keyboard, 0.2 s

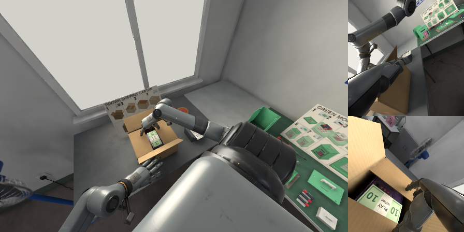R -156 619 433, -9 99 15, -93 -3 -37, 68, tips 17 -9 122, 29 105 123, 6 44 75, -13 40 67. L -126 628 149, 10 98 15, -57 18 -80, 28, tips 58 -103 74, 33 -142 96, 6 -153 101, -22 -144 97. Base. Head -45 48. Camera 801, 0 74 67, 100 0 0

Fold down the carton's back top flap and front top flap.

R> x5 index -1 -3 1 L> a13 r21 w25 x1
